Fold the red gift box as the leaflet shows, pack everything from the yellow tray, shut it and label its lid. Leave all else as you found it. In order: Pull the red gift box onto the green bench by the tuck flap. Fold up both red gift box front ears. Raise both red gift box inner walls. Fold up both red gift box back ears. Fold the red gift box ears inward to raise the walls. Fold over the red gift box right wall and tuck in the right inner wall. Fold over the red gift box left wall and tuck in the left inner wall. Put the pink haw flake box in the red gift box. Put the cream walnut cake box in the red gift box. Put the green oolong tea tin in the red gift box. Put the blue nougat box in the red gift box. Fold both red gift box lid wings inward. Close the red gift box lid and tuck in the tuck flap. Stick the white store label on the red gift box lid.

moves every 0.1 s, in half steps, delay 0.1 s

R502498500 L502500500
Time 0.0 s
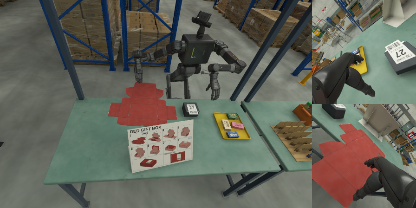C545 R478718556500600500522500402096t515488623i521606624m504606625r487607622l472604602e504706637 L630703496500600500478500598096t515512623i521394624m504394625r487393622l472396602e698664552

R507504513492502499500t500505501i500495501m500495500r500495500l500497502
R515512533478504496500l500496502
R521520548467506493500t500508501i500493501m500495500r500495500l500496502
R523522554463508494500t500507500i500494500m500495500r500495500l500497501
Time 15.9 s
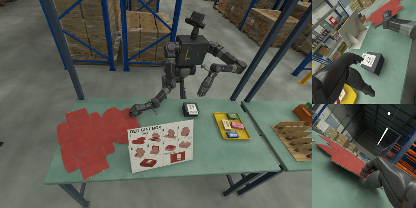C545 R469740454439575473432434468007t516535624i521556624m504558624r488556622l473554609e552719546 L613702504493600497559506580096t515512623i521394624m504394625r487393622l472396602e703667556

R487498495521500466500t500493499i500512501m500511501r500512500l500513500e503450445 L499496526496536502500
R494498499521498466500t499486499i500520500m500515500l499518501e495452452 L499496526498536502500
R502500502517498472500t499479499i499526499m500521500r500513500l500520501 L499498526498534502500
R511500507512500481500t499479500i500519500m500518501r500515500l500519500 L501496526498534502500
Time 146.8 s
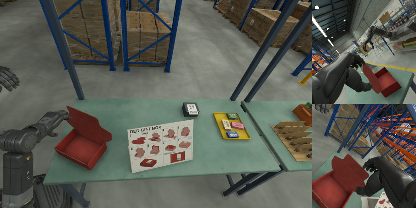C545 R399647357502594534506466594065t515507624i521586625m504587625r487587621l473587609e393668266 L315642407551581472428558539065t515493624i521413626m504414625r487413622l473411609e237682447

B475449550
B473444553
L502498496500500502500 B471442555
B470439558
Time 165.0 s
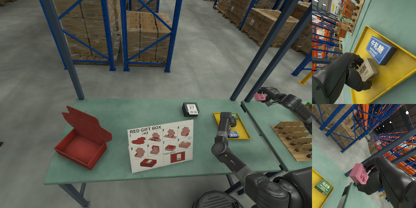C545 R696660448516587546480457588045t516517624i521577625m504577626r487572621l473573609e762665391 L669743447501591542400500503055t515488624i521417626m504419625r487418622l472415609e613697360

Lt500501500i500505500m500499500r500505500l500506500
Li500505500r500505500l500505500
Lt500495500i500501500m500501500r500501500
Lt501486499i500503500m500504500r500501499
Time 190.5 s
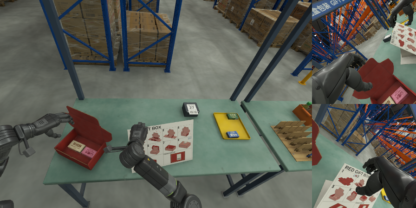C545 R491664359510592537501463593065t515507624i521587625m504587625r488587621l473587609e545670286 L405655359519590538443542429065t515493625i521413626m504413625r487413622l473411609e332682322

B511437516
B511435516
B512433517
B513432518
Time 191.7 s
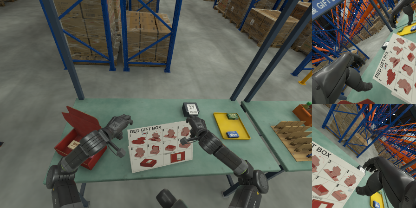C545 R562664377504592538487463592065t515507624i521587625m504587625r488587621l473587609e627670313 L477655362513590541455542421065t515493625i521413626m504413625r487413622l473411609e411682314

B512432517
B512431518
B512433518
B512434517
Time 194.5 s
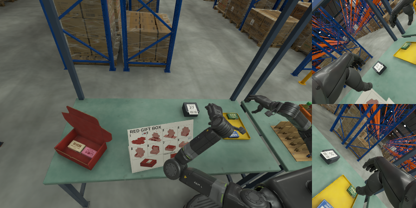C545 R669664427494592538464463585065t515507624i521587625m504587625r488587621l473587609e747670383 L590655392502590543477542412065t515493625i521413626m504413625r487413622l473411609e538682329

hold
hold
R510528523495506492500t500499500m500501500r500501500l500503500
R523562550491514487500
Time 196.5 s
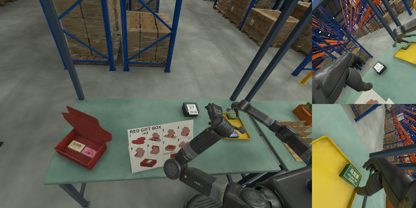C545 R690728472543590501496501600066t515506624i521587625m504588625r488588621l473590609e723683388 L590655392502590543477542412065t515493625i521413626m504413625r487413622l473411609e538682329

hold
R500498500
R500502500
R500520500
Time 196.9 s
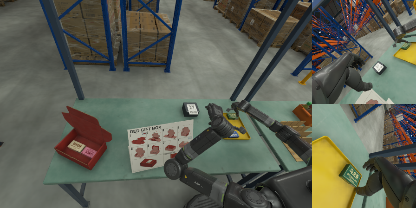C545 R690727472543591502496500600066t515506624i521587625m504588625r488588621l473590609e723683388 L590655392502590543477542412065t515493625i521413626m504413625r487413622l473411609e538682329

R500540500
R500546500 L502498498
R500538500
R500528500500498502500
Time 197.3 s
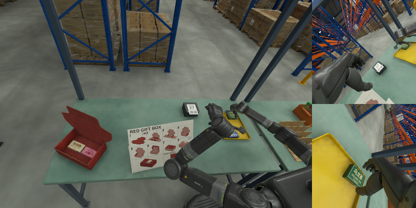C545 R690734473542591502496500600066t515506624i521587625m504588625r488588621l473590609e722685387 L590655392502590543477542412065t515493625i521413626m504413625r487413622l473411609e539682329

R502520498
R501510492e508502499
R503504486e512500499
R502502482
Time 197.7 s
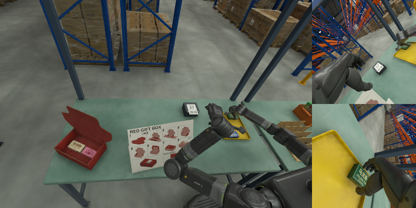C545 R690739473542591502495500600067t515506624i521588625m504588625r488588621l473590609e722687386 L590655392502590543477542412065t515493625i521413626m504413625r487413622l473411609e539682329

R502502482
R502510482i501496500
R502518482i501495500
R502518480i501493500
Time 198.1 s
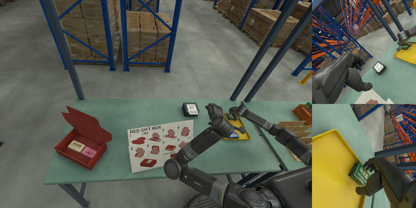C545 R690739470542591503495499600069t515506624i520592625m504588625r488588621l473590609e725688386 L590655392502590543477542412065t515493625i521413626m504413625r487413622l473411609e539682329

R502516478t501503500i501495501r500497500l500498500
R502516484496500498500t501505500i502495501r500495500l500496500
R503518490t500505500r500495500l499496500
R503518492t500505500i502495501r500495500l499495500
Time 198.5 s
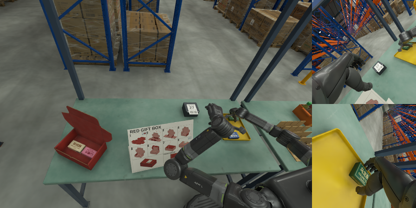C545 R690740468542591505495497600069t515509624i519597624m504588625r488586621l473587609e726689385 L590655392502590543477542412065t515493625i521413626m504413625r487413622l473411609e539682329

Rt500504500r500495500l500495500
Rt500504500i503494502r500495500l500495500
Rt500504500r500495500l500495500
Ri503494502r500495500l500495500
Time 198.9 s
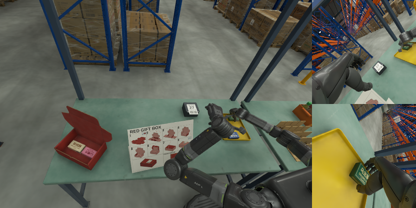C545 R689740467542591505495496600064t515514624i518598624m504588625r488579621l473581609e727689384 L590655392502590543477542412065t515493625i521413626m504413625r487413622l473411609e539682329

R506518495t500503500i503495501r500496500l500495500
Rt500503500i503496501r500496500l500495500
Rt500503500r500496500l500495500
Rt500503500r500496500l500495500
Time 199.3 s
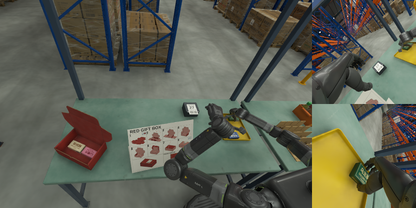C545 R689740467542591506495496600061t515517624i518598624m504588625r488574621l473574609e727690384 L590655392502590543477542412065t515493625i521413626m504413625r487413622l473411609e539682329

R506510495t500488500i502487502r500515500l500516500
R504500496t500485500i503485502r500515501
R504494496t500487500i503483502r500514500
Rt500496500i503483501l500504499
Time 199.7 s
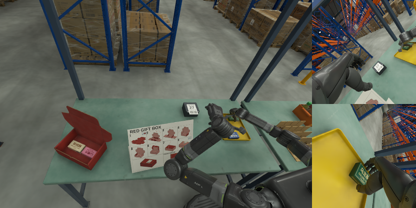C545 R690740467542591505495497600068t515510625i518596624m504588625r488583622l472585610e727689384 L590655392502590543477542412065t515493625i521413626m504413625r487413622l473411609e539682329

R501502490i503486500
R500508484l500501500
R502512484t500501500i502492500
R503514486t500501500i502494500
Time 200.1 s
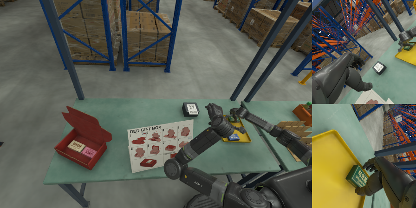C545 R690739466542591504495498600066t515505625i521584625m504588625r488588622l472590609e727689384 L590655392502590543477542412065t515493625i521413626m504413625r487413622l473411609e539682329

R503516490
R502518496i502493500
R502520498i502493500
Ri502495501
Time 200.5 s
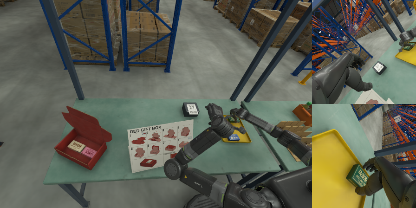C545 R690740466542591505495497600066t515506625i521585625m504588625r488588622l473590609e728690384 L590655392502590543477542412065t515493625i521413626m504413625r487413622l473411609e539682329

hold
Ri503497501
hold
R503516494i503498501
R504500496
R502486498i504499501
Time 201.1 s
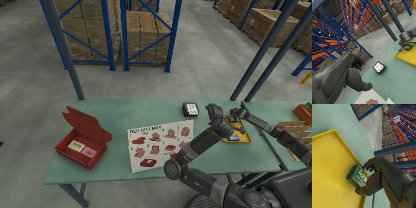C545 R690739466542591505495496600066t515506625i520584625m504588625r488588622l473590609e727690384 L590655392502590543477542412065t515493625i521413626m504413625r487413622l473411609e539682329

R498484500494504501500
R494488497496506500500i501499500
R495494486498506500500i499502500
R498498480i499502499
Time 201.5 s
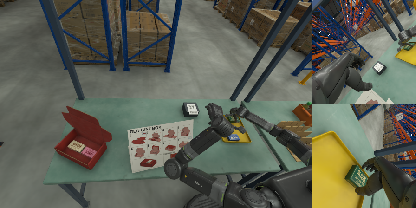C545 R689738466542591501497500600066t515506625i524585626m504588625r488588622l473590609e726689385 L590655393502590543477542412065t515493625i521413626m504413625r487413622l473411609e539682329

R502500484i498502499
R503504492
R500508498i498501500
R500510498
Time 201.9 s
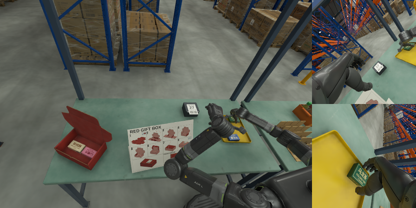C545 R689738463542591501499500600067t515506625i522587625m504588625r488588622l473590609e727689384 L590655392502590543477542412065t515493625i521413626m504413625r487413622l473411609e539682329

R500510496
R501508494
R501506492
R501506490
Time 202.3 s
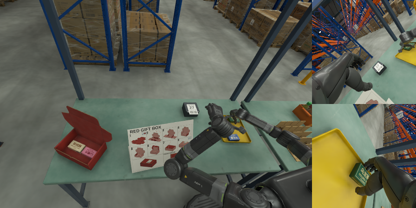C545 R689740463542591500499500600067t515506625i521588625m504588625r488588622l473590609e727690384 L590655392502590543477542412065t515493625i521413626m504413625r487413622l473411609e539682329

R501506492
hold
hold
R500498500
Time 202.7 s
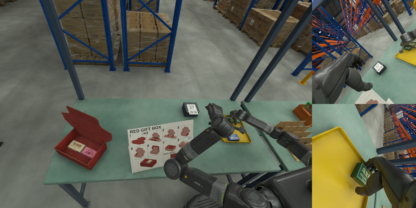C545 R689742462542591501499500600067t515506625i521588625m504588625r488588622l473590609e728691383 L590655392502590543477542412065t515493625i521413626m504413625r487413622l473411609e539682329

hold
hold
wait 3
R502496498
hold
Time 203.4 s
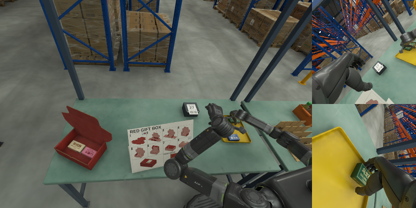C545 R689742462542591500499500600067t515506625i521588625m504588625r488588622l473590609e728691383 L590655392502590543477542412065t515493625i521413626m504413625r487413622l473411609e539682329

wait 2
R502500498t500504500i500495500m500495500r500495500l500496500
R502502496
Rt500504500i500495500m500495500r500495500l500496500
Rt500504500i500495500m500495500r500495500l500496500
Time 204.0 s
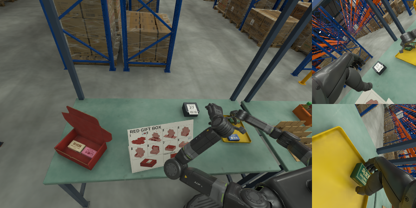C545 R689742462542591500499500600061t515508625i521584625m504584625r488584622l473586609e728691383 L590655392502590543477542412065t515493625i521413626m504413625r487413622l473411609e539682329

R500498498t500504500i500495500m500495500r500495500l500495500
Rt500504500i500495500m500495500r500495500
Rt499500500i501500500m501500500r500495500l500496500
Rt500507500i500498500m500499500r500499500l500496500
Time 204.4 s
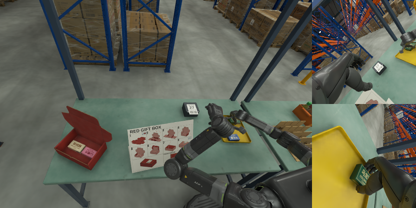C545 R689742462542591500499500600054t515511625i521579626m504579625r488579622l473580609e728691383 L590655392502590543477542412065t515493625i521413626m504413625r487413622l473411609e539682329

Rt500514498i500495499m500498499r500499500
R500472496504498502500t501519498i499491499m500496499r500497499e514486503 L518510502498498498500t500499500i500501500m500501500
R499428492511494505500t500517498m500495499 L548534513492494497500t500494500i500503500m500502500
R499390486515492507500t500517498i500489499m500493499l500498500 L574554521487492495500t500499500i500501500m500501500
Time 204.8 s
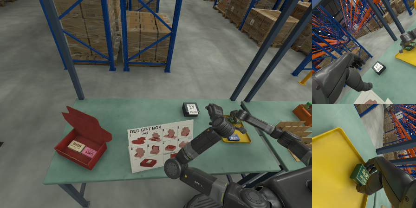C545 R689739461541591503498498600052t516513624i521579625m504580625r488579622l473577609e729691383 L592657393503591542478541412064t515493625i521414626m504413625r487413622l473411609e539682329

R496380478517492508500 L585564522487492493500t500502500i500499500
R493380475517492508500 L585566522489492493500m500499500
R491384471517492508500t499518497e536468498 L581566522489492495500
R489384471515492509500e530462501 L581568522487490495500
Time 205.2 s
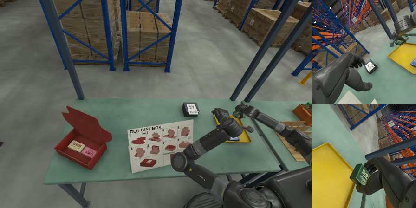C545 R688715458535592516492486599051t516513625i521578625m504579625r488578621l473575609e738685383 L609670398504594534485534407064t515493625i521414626m504414625r487413622l473411609e549687338

R489382471515492509500e526464501 L581568524487490493500
R489382471515492509500e519462504 L581566524487492493500
R489386471517492508500 L581568522487492493500
R489382471517492508500 L581568522489492493500e556516521
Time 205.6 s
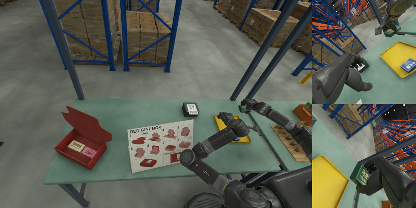C545 R686692453528592528488474596051t515512624i521578625m504578625r488578621l473575609e744677383 L626685403506597525493525404065t515493625i521414626m504413625r487413622l473411609e562693344

R489384471517492508500 L581568522489492493500e536492523
R489386471517492508500 L579566522489492493500e535484525
R489392471517490508500 L577566523487490493500e552500521
R490416477513492507500 L579568522487490493500e568516515
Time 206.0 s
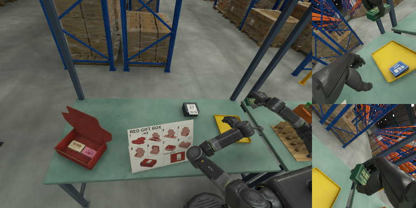C545 R684669447520589541484462591051t515512624i521578625m504578625r488578621l473575609e746670384 L643699408510598517499517401065t515493625i521414626m504413625r487413622l473411609e572694349

R495456486 L581566522489492493500
L581566522489492493500
L581568522487492493500e564494516
L579568522487492493500e551468527
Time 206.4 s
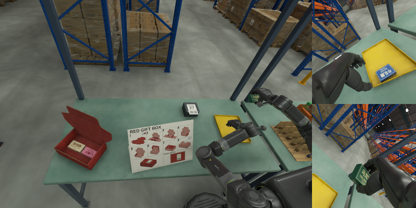C545 R683661446517588545483458589051t515512624i521578625m504578625r488578621l473575609e746666385 L660714413513599508506508401065t515493625i521414626m504413625r487413622l473411609e586697352

L575568523489492493500e547456530
L556554517491492495500e540466520
L527524507e521482508
Le504494502
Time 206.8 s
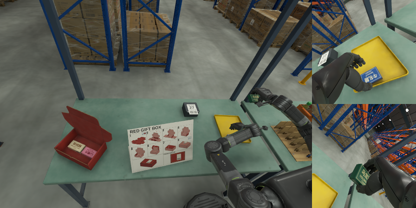C545 R683661446517588545483458589051t515512624i521578625m504578625r488578621l473575609e746667385 L674727417516599502512500401065t515493625i521414626m504413625r487413622l473411609e597690357

L496496496
hold
hold
hold
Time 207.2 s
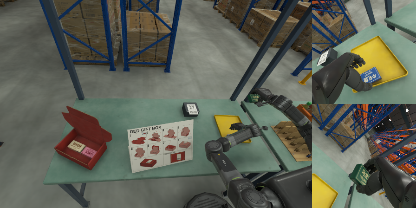C545 R682661446517588545483458589051t515512624i521578625m504578625r488578621l473575609e746666385 L674727417517599502512500401065t515493625i521414626m504413625r487413622l473411609e597690357

L500522502e498492504
L501544506e497484508
L499550506e497484506
L498540502500500498500e500496502
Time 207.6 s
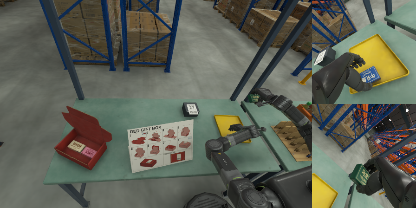C545 R683661446517588545483458589051t515512624i521578625m504578625r488578621l473575609e746667385 L674733418516599502512500401065t515493625i521414626m504413625r487413622l473411609e597688358

L498528498e502506496
L498522496e504510496
L500510498
hold
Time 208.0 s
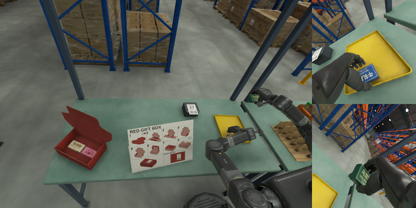C545 R683661446517588545483458589051t515512624i521578625m504578625r488578621l473575609e746666385 L674739419517598502512499401065t515493625i521414626m504413625r487413622l473411609e597688358

Rt498518498m501495499 L498498504
L497498510
L497498512t500499499
L497498512
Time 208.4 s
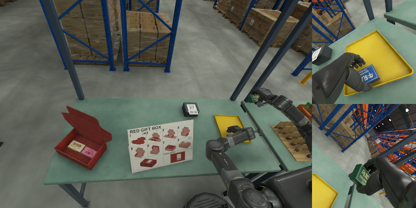C545 R683661446517588545483458589051t514512624i521578625m504578625r488578621l473575609e746667385 L674739420517598501512499401067t515495625i521414626m504413625r487413622l473411609e597688358

L497502512
Rt501519498 L497504510t500497500
L497508506
L496510502
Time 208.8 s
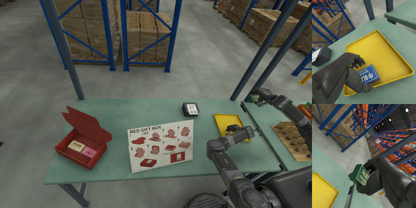C545 R683661446517588545483458589051t514512624i521578625m504578625r488578621l473575609e746666385 L674740423517598501512499401068t515496624i521414626m504413625r487413622l473411609e599688358

L498512500t501494501
L498514498t500495501i500502500m500503500r500503500l500501500
Lt500496501i500505500m500505500r500505500l500503500
Lt500497501r500505500l499502500
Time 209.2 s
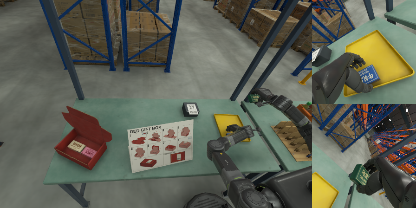C545 R683661445517588545483458589051t514512625i521578625m504578625r488578621l473575609e746667385 L674740423518598501512499401068t515497624i521415626m504415625r487414622l473413610e599688358

Lt500498500i500505500m500505500r500505500l499499499
Li500505500m500505500r500505500l499497498
Lt500498500i500505500m500505500r500505500l499497498
Li500505500m500505500r500505500l499492498
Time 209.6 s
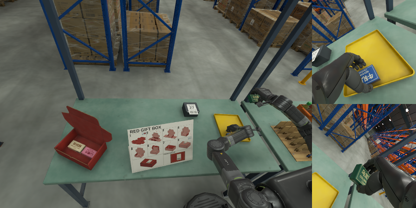C545 R683661446517588545483458589051t514512625i521578625m504578625r488578621l473575609e746667385 L674740423518598500512498401061t515498624i521421626m504421625r487421622l474417611e599688358

L498512496i500505500m500505500r500505500
Li500506500m500505500r500505500
Li500506500m500505500r500505500
Rt502519497m500495499r500498500 Li500506500m500505500r500505500
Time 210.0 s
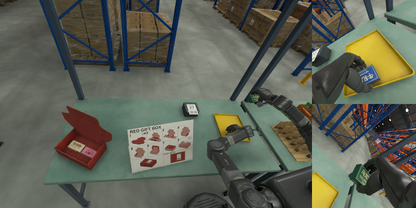C545 R683661446517588545483458589051t514512625i521578625m504578625r488578621l473575609e746667385 L674740423518598500512498401055t515497624i521428626m504427625r487427622l472410609e599688358

Li500506500m500505500r500505500
Li500506500m500505500r500505500
Li500501500m499505500r500505500
Lm499502500r500505500
